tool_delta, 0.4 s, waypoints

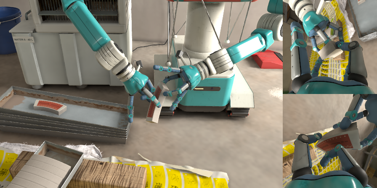R 39 500 707, 63 78 -4, 35 -33 -87, 57, tips 0 -35 123, -17 0 79, 0 35 123, -96 0 108. L 72 463 726, -90 34 -28, -26 12 96, 43, tips 0 28 122, 86 0 117, 0 -29 122, -86 0 117. Camera 767, 0 55 83, 100 0 0

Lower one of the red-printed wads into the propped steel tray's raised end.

R502483486498490530499t500500500i500500500m500500500r500500500 L501500500500500454485t500478489i501500500m500532483r499500500
